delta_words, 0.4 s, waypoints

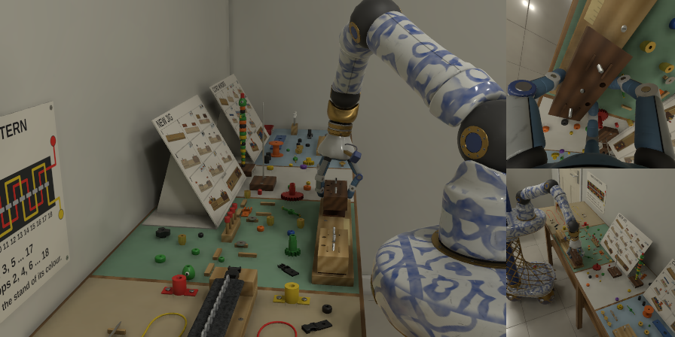R 194 437 1326, -11 99 1, -98 -11 15, 61, tips 0 -49 147, 26 21 145, -26 21 144. Base. Camera 503, 0 27 96, 100 1 0

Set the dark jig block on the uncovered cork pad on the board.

R down 16 tipaway 0 close 15t500516498i494491498m505491498 B500500500
